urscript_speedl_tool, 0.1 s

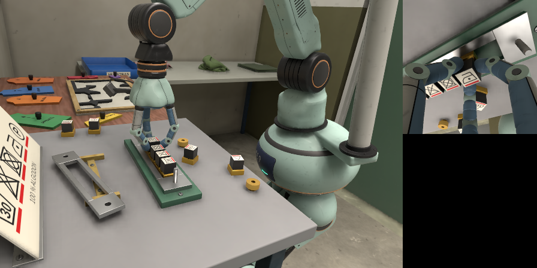R -89 274 569, 2 100 -4, 53 2 85, 20, tips 0 -18 146, 12 7 145, -18 11 146. Base. Camera 323, 3 39 92, 100 -8 0

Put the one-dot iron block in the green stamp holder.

speedl(in_tool([-0.005, 0.001, 0.017, 0.00, 0.00, 0.00]), a=5)
rq_move(246)
set_thumb([0.000, 0.000, 0.000])
set_index([0.000, 0.000, 0.000])
set_middle([0.000, 0.000, 0.000])
set_base([0.000, 0.000, 0.00])
